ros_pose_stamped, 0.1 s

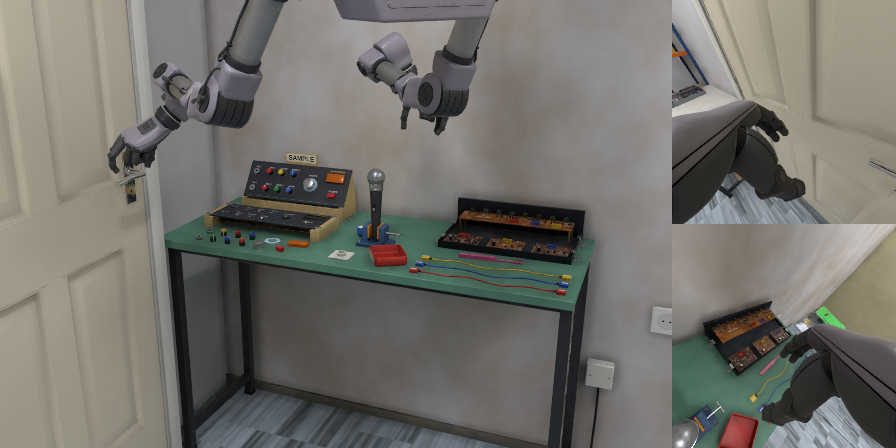R 446 -320 364, 13 7 -99, -50 -86 -13, 74, tips 15 4 125, 25 92 126, 5 94 125, -11 40 66, -27 38 60. L 576 420 323, 41 14 -90, 19 -98 -7, 67, tips 15 -5 124, 24 -88 126, 5 -88 125, -11 -40 66, -27 -38 60. Base. Camera -1213 777 744, 85 -43 -31, -46 -89 -1
right_pose: {position: {x: 0.4462, y: -0.3199, z: 0.3645}, orientation: {x: -0.962, y: 0.264, z: -0.055, w: 0.053}}
right_gripper: {position: 0.0742}
right_thumb: {thumb_x: 0.0152, thumb_y: 0.0038, thumb_z: 0.1246}
right_index: {index_x: 0.0246, index_y: 0.0920, index_z: 0.1260}
right_middle: {middle_x: 0.0050, middle_y: 0.0940, middle_z: 0.1254}
right_ring: {ring_x: -0.0113, ring_y: 0.0399, ring_z: 0.0661}
right_little: {little_x: -0.0270, little_y: 0.0376, little_z: 0.0595}
left_pose: {position: {x: 0.5763, y: 0.4199, z: 0.3228}, orientation: {x: -0.971, y: -0.085, z: -0.217, w: 0.055}}
left_gripper: {position: 0.0673}
left_thumb: {thumb_x: 0.0152, thumb_y: -0.0054, thumb_z: 0.1243}
left_index: {index_x: 0.0242, index_y: -0.0876, index_z: 0.1257}
left_middle: {middle_x: 0.0050, middle_y: -0.0878, middle_z: 0.1253}
left_ring: {ring_x: -0.0113, ring_y: -0.0400, ring_z: 0.0662}
left_little: {little_x: -0.0270, little_y: -0.0376, little_z: 0.0600}
base: {forward: 0.0000, left: 0.0000, turn_left: 0.000}

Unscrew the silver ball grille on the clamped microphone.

right_pose: {position: {x: 0.5101, y: -0.2815, z: 0.3706}, orientation: {x: -0.954, y: 0.282, z: -0.046, w: 0.091}}
right_gripper: {position: 0.0706}
right_thumb: {thumb_x: 0.0152, thumb_y: 0.0043, thumb_z: 0.1242}
right_index: {index_x: 0.0246, index_y: 0.0900, index_z: 0.1260}
right_middle: {middle_x: 0.0050, middle_y: 0.0890, middle_z: 0.1254}
right_ring: {ring_x: -0.0113, ring_y: 0.0399, ring_z: 0.0655}
right_little: {little_x: -0.0270, little_y: 0.0376, little_z: 0.0590}
left_pose: {position: {x: 0.5759, y: 0.4200, z: 0.3221}, orientation: {x: -0.971, y: -0.085, z: -0.216, w: 0.055}}
left_gripper: {position: 0.0485}
left_thumb: {thumb_x: 0.0152, thumb_y: -0.0164, thumb_z: 0.1243}
left_index: {index_x: 0.0232, index_y: -0.0777, index_z: 0.1257}
left_middle: {middle_x: 0.0050, middle_y: -0.0768, middle_z: 0.1253}
left_ring: {ring_x: -0.0111, ring_y: -0.0400, ring_z: 0.0663}
left_little: {little_x: -0.0271, little_y: -0.0381, little_z: 0.0605}
base: {forward: -0.0001, left: -0.0002, turn_left: 0.000}
